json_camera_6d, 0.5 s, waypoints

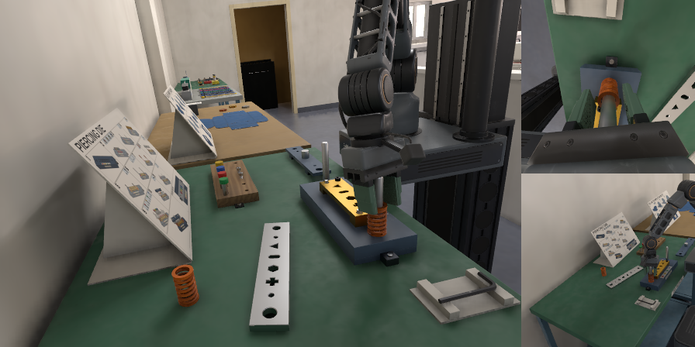R 207 49 586, 18 96 19, -89 25 -38, 44. Base. Camera 371, -11 -93 -34
{"arm": {"position": [0.207, 0.049, 0.586], "rotation": [0.415, 0.103, -0.904, -0.891, 0.247, -0.381], "gripper": 0.044}, "base": [0.000, 0.000, 0.000]}

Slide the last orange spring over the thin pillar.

{"arm": {"position": [0.200, -0.006, 0.565], "rotation": [0.414, 0.104, -0.904, -0.890, 0.253, -0.379], "gripper": 0.044}, "base": [0.000, 0.000, 0.000]}
